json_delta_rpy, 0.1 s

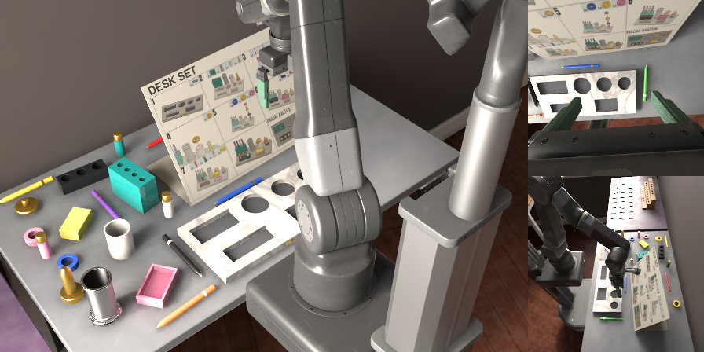R 450 -223 1049, 0 0 -100, 0 -100 0, 110. Base. Camera -488 608 1926, 58 -47 -67, -64 -77 -2

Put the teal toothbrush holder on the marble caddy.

{"base": {"forward": 5.1, "left": 6.1, "turn_left": -0.5}}
